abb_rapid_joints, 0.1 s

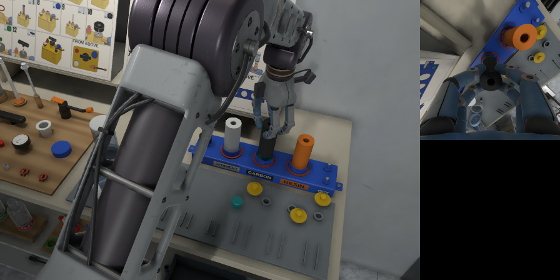R joints 9 42 79 -1 59 131, 932 -109 148, -1 -1 -100, -76 -65 2, 15, tips 19 -14 146, 18 17 146, -18 17 146, -18 -14 146. Torso joints 392. Camera 287 -162 748, 66 21 -72, 32 -95 2
MoveAbsJ [9.3,41.9,79.4,-0.9,59.4,130.7], vmax, fine, tool0;
g_MoveTo 14.9;
Set_thumb [19.0,-14.1,146.2];
Set_index [18.4,16.8,146.1];
Set_middle [-18.4,17.5,145.8];
Set_ring [-18.4,-14.0,145.9];
Set_torso [391.5];

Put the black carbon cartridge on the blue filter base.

MoveAbsJ [9.3,42.2,79.7,-0.9,58.8,130.7], vmax, fine, tool0;
g_MoveTo 0.5;
Set_thumb [17.9,2.6,138.4];
Set_index [19.4,-7.2,135.0];
Set_middle [-17.4,-6.5,134.9];
Set_ring [-17.4,8.0,135.9];
